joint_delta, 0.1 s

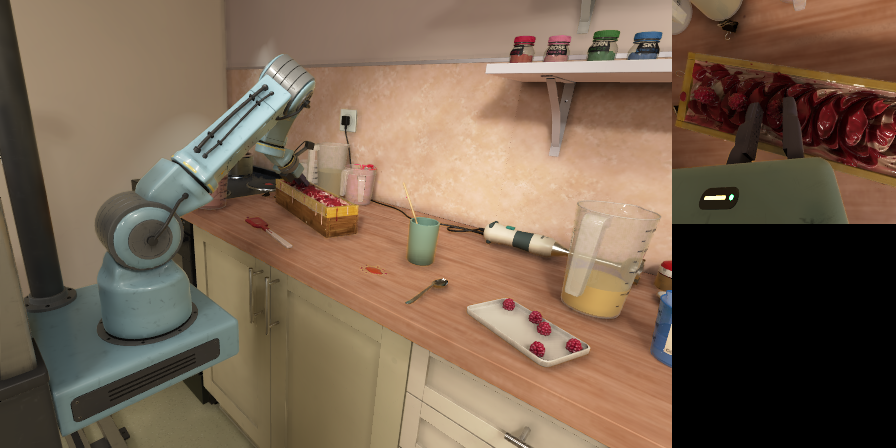R joints 4 48 52 98 -120 57 -95, 665 269 1010, 73 5 -68, 7 -100 0, 25. Torso joints 531. Base. Camera -147 -660 1269, 69 66 -31, 70 -71 5

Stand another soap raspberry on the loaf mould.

R503495502500508498494500 B500500500
